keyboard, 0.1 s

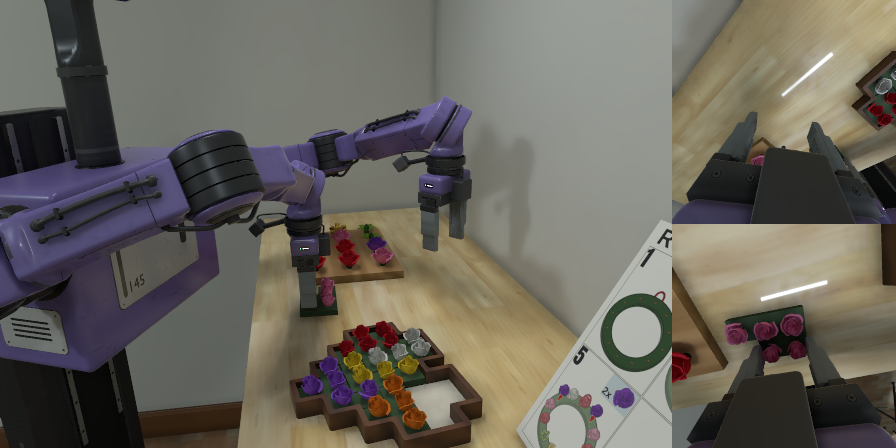R -72 415 878, 0 100 0, 5 0 -100, 60. L 184 318 885, 0 100 0, -72 0 -70, 73. Base. Camera 1208, -1 30 95, 100 5 0

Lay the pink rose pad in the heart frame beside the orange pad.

R> r14 x4
